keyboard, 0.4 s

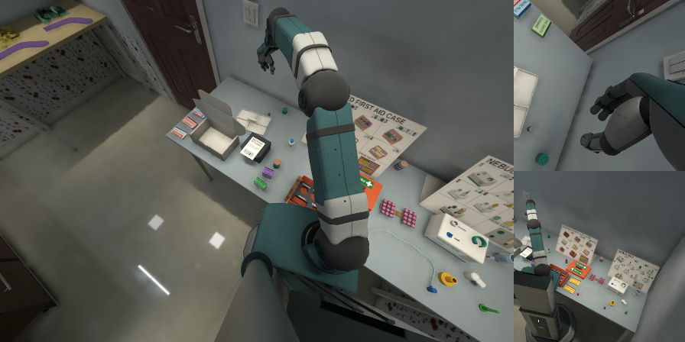R 55 523 731, 30 95 4, -57 14 81, 31, tips 15 24 125, 23 70 126, 6 70 125. Base. Camera 822, 0 92 40, 100 0 0

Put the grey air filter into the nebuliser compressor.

> f91
